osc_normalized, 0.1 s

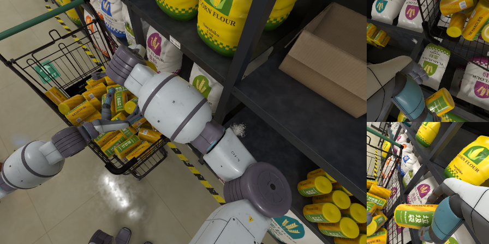R 739 134 1104, 21 2 -98, 86 46 20, 51, tips 21 21 153, 30 93 154, 7 92 154. L 636 157 1042, 97 14 21, -24 77 59, 96, tips 21 1 153, 30 -116 155, 6 -116 154. Base. Camera 348 -226 1675, 42 19 -89, 44 -90 2

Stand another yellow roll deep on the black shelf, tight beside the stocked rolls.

[-0.020, -0.161, -0.060, -0.040, -0.009, -0.008, 0.39, 0.006, 0.005, 0.000, 0.000, 0.000, 0.000, 0.000, 0.000, 0.000, -0.020, 0.114, -0.032, -0.136, 0.000, 0.080, -0.62, 0.000, 0.000, 0.000, 0.000, 0.000, 0.000, 0.000, 0.000, 0.000, 0.000, 0.000, 0.000]
